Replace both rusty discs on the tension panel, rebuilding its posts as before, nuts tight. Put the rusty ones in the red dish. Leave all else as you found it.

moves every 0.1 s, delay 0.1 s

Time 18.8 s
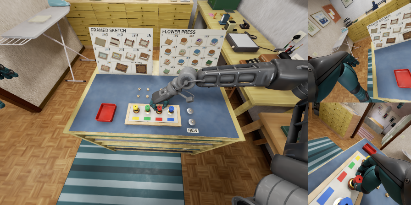C558 R512626316500600500402500480019t515529624i524563625m506564625r490540560e615554294 L401559294500600500540499409096t515512623i521394624m504394625r487393622e382561202 E476558

R500500501500453500500t501517495i499489497m500491497
R500500501500448500500t501518494m500490496r500501498
R500500500500446500500r500501498
R500500500500445500500
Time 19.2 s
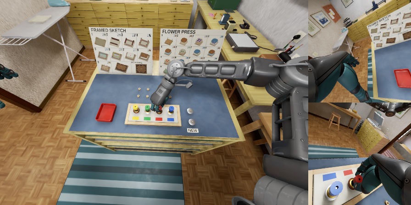C558 R512626316500600500439500421019t516529624i525562626m506564625r490542557e602559302 L401559294500600500540499409096t515512623i521394624m504394625r487393622e382561202 E476558

R500500500500445500500e452500515
R500500500500445500500
R500500500500446500500r500501499e454492507
R500500500500446500500
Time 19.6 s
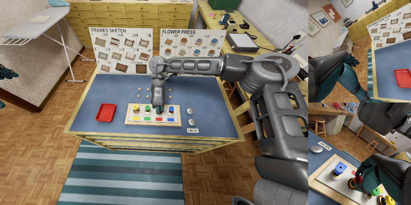C558 R512626316500600499503499400019t516529624i525562626m507564625r490542556e588560306 L401559294500600500540499409096t515512623i521394624m504394625r487393622e382561202 E476558

R500500500501445499500
R500500500501445500500
R500500500501445500500e474482496
R500500500501445500500e478473493
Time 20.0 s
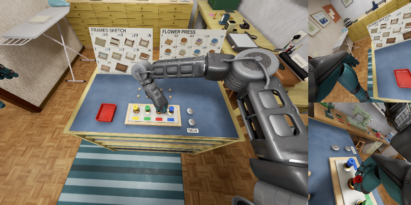C558 R512626316500600499572500430019t516529624i525562626m507564625r490543555e574557307 L401559294500600500540499409096t515512623i521394624m504394625r487393622e382561202 E476558

R500500500501445500500e486473492
R500500500501445500500
R500500500501445500500
R500500500500445500500
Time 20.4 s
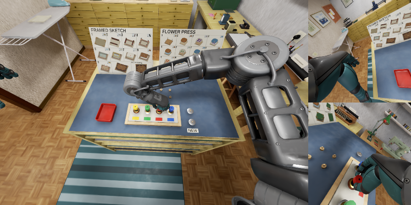C558 R512626316501600500599500511019t516529624i525562626m507564625r490543555e568547304 L401559294501600500540499409096t515512623i521394624m504394625r487393622e382561202 E476558

R500500500500445501500
R500500500500445501500e526487495
R500500500500446500500e533493496
R500500500500446500500
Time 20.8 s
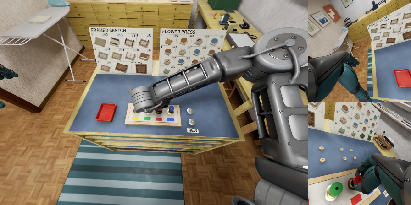C558 R512626316500600500570500572019t516529624i525562626m507564625r490543555e575544303 L401559294501600500540499409096t515512623i521394624m504394625r487393622e382561202 E476558

R500500499500446500500
R500500499500445500500
R500500499500445500500
R501500499500446501500e557511482
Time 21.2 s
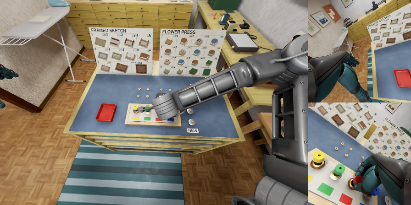C558 R512626316501600500490500599019t515529624i525562626m507564625r490543555e599545299 L401559294501600500540499409096t515512623i521394624m504394625r487393622e382561202 E476558

R501500499500447501500
R501500500500451500500
R501500500499456500500
R500500500499462500500
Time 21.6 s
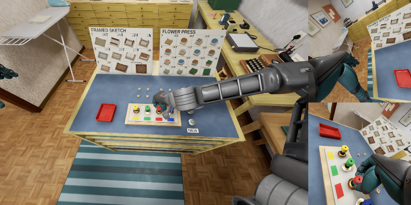C558 R512626316501600500433500574019t516529624i525562626m507564625r490543555e614549293 L401559294501600500540499409096t515512623i521394624m504394625r487393622e382561202 E476558

R500500500499467500500e515513495
R500500500499476501500
R501500500499488501500e506511499
R501500500500496500500
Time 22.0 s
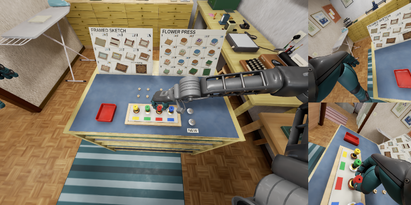C558 R512626316500600500409500541019t515529624i525562626m507564625r490543555e620554290 L401559294501600500540499409096t515512623i521394624m504394625r487393622e382561202 E476558

R500500500
hold
Rt501510497i498494498m499495498
R500500500500501500500t500501500i500499500m500499500
R500500500500504500500t500498500i500502500m500502500
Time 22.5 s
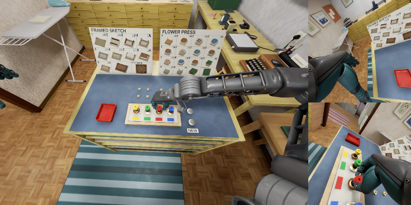C558 R512626316500600500408500539019t515529624i525562626m506564625r490543555e620556291 L401560294501600500540499409096t515512623i521394624m504394625r487393622e382561202 E476558

R501500500500509500500t500497500i500504500m501504500
R501500500500518499500t500494500i500509500m500506500r500499502e498503502
R500500500500530499500i499509499m500506500r500499505e495511507
R499500500500539500500t500498500i499506499m500503500r500499506e489517512
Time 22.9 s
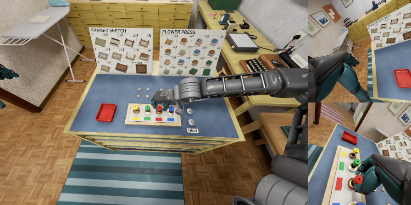C558 R512626316501600500414501551027t515525624i525567626m507568625r490543556e620556291 L401560294501600500540499409096t515512623i521394624m504394625r487393622e382561202 E476558

R499500500500546501500i499501500r500499505
R499500500500551500500m500499500r500499505
R499499501500554500500r500499504
R499500500500555500500i500499500r500499503
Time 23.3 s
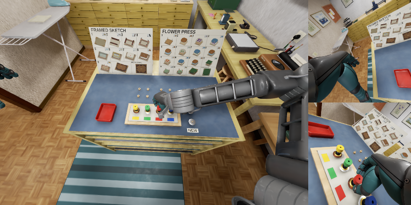C558 R512626316500600499461501592034t515523624i524572625m507571625r490541563e611559297 L401559294501600500540499409096t515512623i521394624m504394625r487393622e382561202 E476558

R500500500500556500500e444490518
R500500500500557499500
R500500500500557499500e445483507
R500502499499556499500e447470499
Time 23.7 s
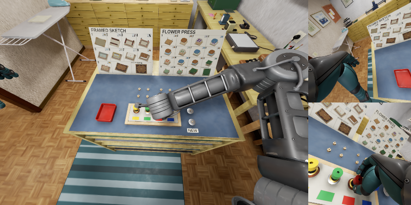C558 R512626316499600500547500588033t515523624i524571625m507571625r490540566e585555306 L401559294500600500540499409096t515512623i521394624m504394625r487393622e382561202 E476558

R500500501500556499500e453468494
R500499501500557499500e462479494
R500499500500557499500e473492497
R500499500500556500500
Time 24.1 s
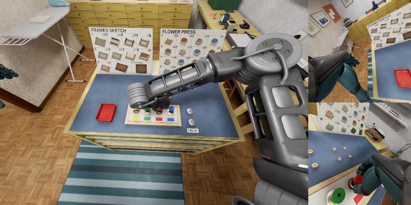C558 R512626316500600500593500537033t515523624i524571625m507571625r490540566e571546304 L401559294500600500540499409096t515512623i521394624m504394625r487393622e382561202 E476558

R501500500500556500500
R501501500499556500500e502510503
R500500500499555500500
R500500501500555500500
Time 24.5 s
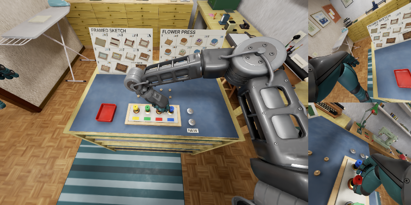C558 R512626316500600500591500458033t515523624i524571625m507571625r490540566e568549305 L401560294500600500540499409096t515512623i521394624m504394625r487393622e382561202 E476558

R501500500500556500500
R501500500500556500500
R501500500500556500500
R501501500500556500500
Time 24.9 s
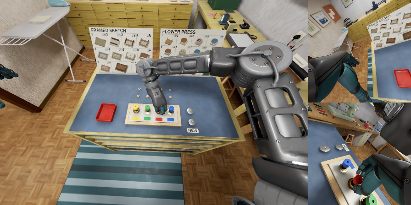C558 R512626316500600500534500406033t515523624i524571625m507571625r490540566e577552306 L401559294501600500540499409096t515512623i521394624m504394625r487393622e382561202 E476558

R501500499500556500500
R500500499500556500500
R500500500500555500500
R500500500500555500500e548501482
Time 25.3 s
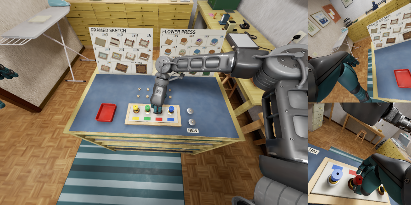C558 R512626316501600500456500410033t515523624i524571625m507571625r490540566e595552303 L401559294501600500540499409096t515512623i521394624m504394625r487393622e382561202 E476558

R500500499501554501500
R500500499501553501500
R500499499500545501500
R500499500499532501500e515493488
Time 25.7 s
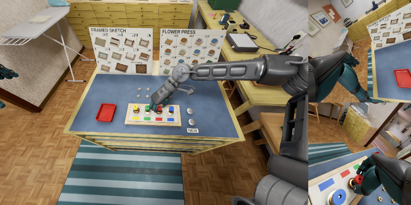C558 R512626316501600500406501467033t515523624i524571625m507571625r490540566e612550295 L401559294501600500540499409096t515512623i521394624m504394625r487393622e382561202 E476558

R499499500500519501500e510502494
hold
R500499500500502500500
R500500500
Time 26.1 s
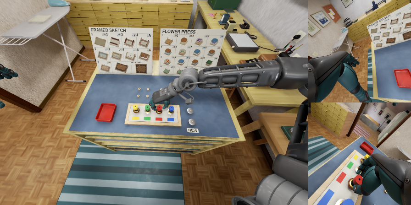C558 R512626316500600500400500499033t515523624i524571625m507571625r490540566e616548291 L401559294501600500540499409096t515512623i521394624m504394625r487393622e382561202 E476558

hold
Rt500504500i500495500m500495500
hold
Ri500495500m500495500
Rt500503500i500494500m500495500
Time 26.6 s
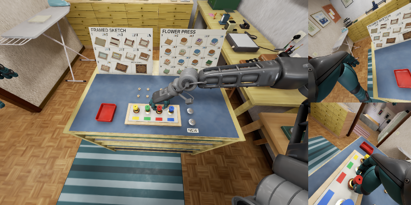C558 R512626316500600500400500499026t515526624i524567626m507567625r490540566e616548291 L401559294501600500540499409096t515512623i521394624m504394625r487393622e382561202 E476558

Rt500503500m500495500
Rt500498501m500499500
Rt500507498i499496498m500497498
Rt501516496i499493498m499493497r500500497
Rt502522493i498490497m499490496
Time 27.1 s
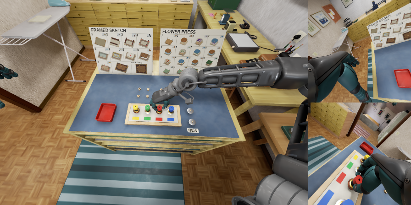C558 R512626316500600500400500499021t515527624i524563625m507564625r490540566e616548291 L401559294501600500540499409096t515512623i521394624m504394625r487393622e382561202 E476558

Rt502520494r500500497
R500500500500494500500t502520494i498488496m500489496r500500497
R500500500500483500500e499518507
R500500500500471500500r500500497
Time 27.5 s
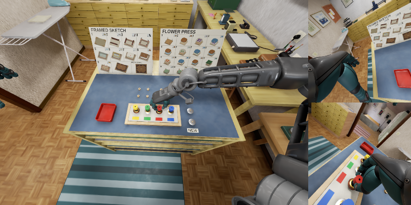C558 R512626316500600500400500493019t515529624i523563626m506563625r490540561e616551293 L401559294501600500540499409096t515512623i521394624m504394625r487393622e382561202 E476558

R501500501500460500500t502521493r500501497
R501500501500452500500
R500500500500448500500
R500500500500446500500r500501498
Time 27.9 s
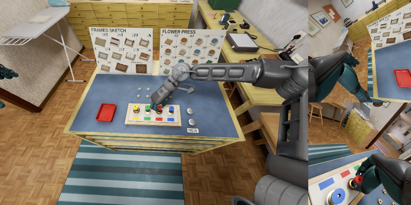C558 R512626316500600500416500446019t515529624i523563625m506563625r490541558e610557298 L401559294500600500540499409096t515512623i521394624m504394625r487393622e382561202 E476558

R500500500500445500500
R500500501500445500500e452499514
R500500500501445500500r500501499
R500500500501445500500e455491506
